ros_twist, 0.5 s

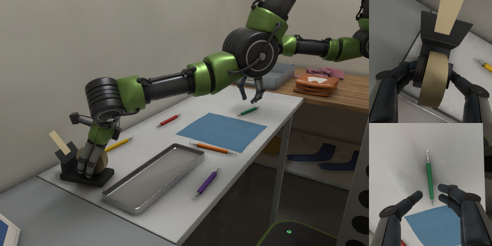R 383 -79 65, 1 0 -100, -99 16 -1, 30, tips 0 -24 146, 12 23 147, -12 23 147. L 483 626 46, 33 19 -93, 49 -87 0, 51, tips 0 37 146, 12 -30 147, -12 -32 147. Base. Camera -139 1041 470, 56 -73 -39, -79 -61 1

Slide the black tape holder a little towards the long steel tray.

right_twist: {linear: {x: 0.000, y: 0.000, z: 0.000}, angular: {x: 0.00, y: 0.00, z: 0.00}}
right_gripper: {position: 0.030}
right_thumb: {thumb_x: 0.000, thumb_y: 0.000, thumb_z: 0.000}
right_index: {index_x: 0.000, index_y: 0.000, index_z: 0.000}
right_middle: {middle_x: 0.000, middle_y: 0.000, middle_z: 0.000}
left_twist: {linear: {x: -0.005, y: -0.003, z: 0.000}, angular: {x: 0.00, y: -0.01, z: 0.07}}
left_gripper: {position: 0.036}
left_thumb: {thumb_x: 0.000, thumb_y: 0.000, thumb_z: 0.000}
left_index: {index_x: 0.000, index_y: 0.000, index_z: 0.000}
left_middle: {middle_x: 0.000, middle_y: 0.000, middle_z: 0.000}
cmd_vel: {linear: {x: 0.000, y: 0.000}, angular: {z: 0.000}}
